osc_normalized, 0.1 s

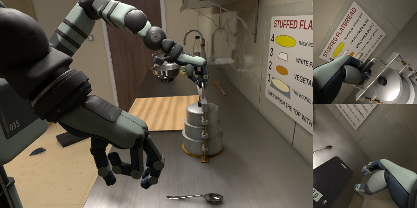R 474 -268 233, 0 0 -100, 100 0 0, 34, tips 12 16 105, 20 62 105, 6 63 105, -8 34 55. L 608 179 221, 22 2 -97, -97 1 -22, 0, tips 14 -40 101, 20 -45 105, 5 -36 101, -8 -37 47. Base. Camera 549 -501 418, -12 93 -35, 99 9 -9

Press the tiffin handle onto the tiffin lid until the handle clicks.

[0.000, 0.000, 0.000, 0.000, 0.000, 0.000, 0.17, 0.000, 0.000, 0.000, 0.000, 0.000, 0.000, 0.000, 0.000, 0.000, 0.000, 0.000, 0.000, -0.001, -0.002, -0.016, 0.000, 0.000, 0.000, 1.00, 0.000, 0.000, 0.000, 0.000, 0.000, 0.000, 0.000, 0.000, 0.000, 0.000, 0.000, 0.000, 0.000, 0.000, 0.000]
